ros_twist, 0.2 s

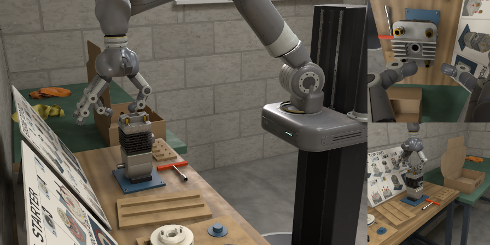R 673 23 1044, 0 0 -100, 100 1 0, 41, tips 0 -32 159, 30 112 166, 0 32 163, -30 113 167. Base. Camera 898 1036 1364, -35 -88 -33, -92 38 -2

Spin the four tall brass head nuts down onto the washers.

twist: {linear: {x: 0.000, y: 0.000, z: 0.000}, angular: {x: 0.00, y: 0.00, z: 0.00}}
gripper: {position: 0.068}
thumb: {thumb_x: 0.000, thumb_y: -0.044, thumb_z: 0.056}
index: {index_x: 0.000, index_y: 0.027, index_z: -0.019}
middle: {middle_x: 0.000, middle_y: 0.003, middle_z: 0.020}
ring: {ring_x: 0.000, ring_y: 0.035, ring_z: -0.032}
cmd_vel: {linear: {x: 0.000, y: 0.000}, angular: {z: 0.00}}
